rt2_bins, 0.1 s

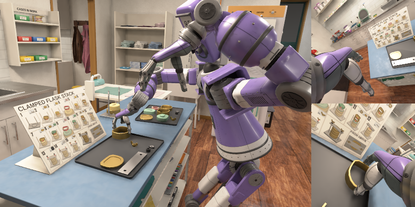R 504 -128 47, 0 0 -100, 90 -44 0, 84, tips 15 -4 125, 23 96 126, 6 96 125, -10 41 58. L 301 375 407, 0 0 -100, -100 0 0, 96, tips 15 12 123, 21 -106 124, 4 -106 125, -13 -107 122. Base. Camera 321 999 536, 0 -96 -28, -100 -2 4

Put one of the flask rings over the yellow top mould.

0 128 117 137 128 128 128 70 128 128 128 128 128 128 128 128 128 128 128 128 128 128 128 128 128 128 0 128 128 128 128 128 128 128 128 128 128 128 128 128 128 128
